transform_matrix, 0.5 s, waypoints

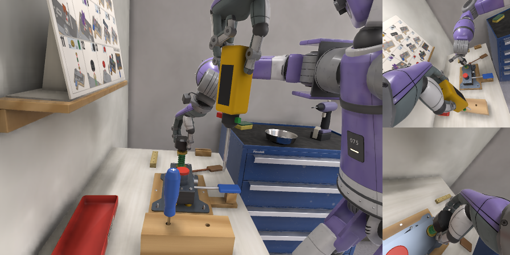R 457 -213 158, 0 0 -100, 42 -91 0, 52, tips 15 13 125, 24 80 126, 5 80 125, -10 43 56. L 425 115 408, -1 2 -100, -44 90 2, 35, tips 17 -19 124, 25 -70 126, 7 -69 125, -10 -43 56. Base. Camera 552 501 403, -16 -95 -26, -99 14 9
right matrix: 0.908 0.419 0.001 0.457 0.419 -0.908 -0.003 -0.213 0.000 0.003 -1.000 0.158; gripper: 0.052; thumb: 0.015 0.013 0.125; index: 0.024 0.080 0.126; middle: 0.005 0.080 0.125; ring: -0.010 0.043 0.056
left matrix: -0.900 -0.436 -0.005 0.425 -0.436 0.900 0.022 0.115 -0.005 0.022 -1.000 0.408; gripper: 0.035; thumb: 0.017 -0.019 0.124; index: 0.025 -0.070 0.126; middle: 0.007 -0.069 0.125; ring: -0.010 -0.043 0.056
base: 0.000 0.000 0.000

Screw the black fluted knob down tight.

right matrix: 0.563 0.827 -0.005 0.457 0.827 -0.563 0.002 -0.213 -0.001 -0.005 -1.000 0.159; index: 0.024 0.081 0.126; middle: 0.006 0.080 0.125; ring: -0.010 0.040 0.065
left matrix: -0.900 -0.435 -0.005 0.425 -0.435 0.900 0.022 0.115 -0.005 0.022 -1.000 0.409; gripper: 0.020; thumb: 0.022 -0.065 0.106; index: 0.021 -0.046 0.118; middle: 0.006 -0.049 0.117
